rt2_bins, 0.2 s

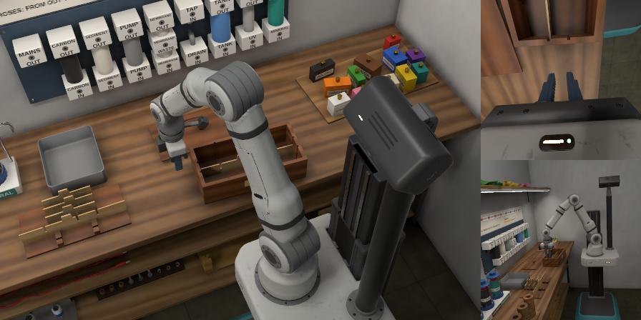R 205 -420 136, 0 0 -100, 6 100 0, 19. Base. Camera 404 638 1463, -21 -59 -78, -92 38 -3

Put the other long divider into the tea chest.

0 172 129 127 128 128 129 210 128 128 128
